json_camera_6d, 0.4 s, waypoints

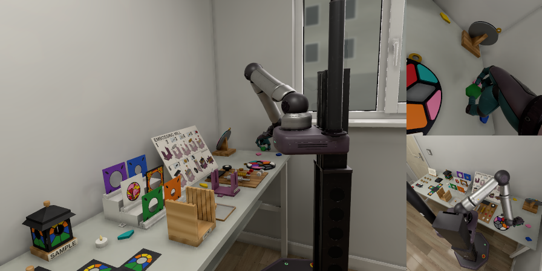R 396 90 1693, 15 89 43, -62 -25 74, 19, tips 17 23 107, 17 69 108, 7 44 63, -10 42 56, -22 42 51. Base. Camera 485, -6 -98 -18
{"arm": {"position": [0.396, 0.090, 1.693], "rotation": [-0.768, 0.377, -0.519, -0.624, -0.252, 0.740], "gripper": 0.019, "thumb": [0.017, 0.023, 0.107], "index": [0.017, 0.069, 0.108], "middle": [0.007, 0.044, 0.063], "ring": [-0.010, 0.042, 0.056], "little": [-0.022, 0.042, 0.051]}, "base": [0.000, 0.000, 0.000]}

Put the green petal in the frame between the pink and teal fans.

{"arm": {"position": [0.353, 0.123, 1.612], "rotation": [-0.597, 0.280, -0.752, -0.792, -0.058, 0.608], "gripper": 0.004, "thumb": [0.017, 0.027, 0.105], "index": [0.018, 0.062, 0.105], "middle": [0.007, 0.044, 0.063], "ring": [-0.011, 0.043, 0.056], "little": [-0.021, 0.041, 0.051]}, "base": [0.000, -0.001, 0.000]}
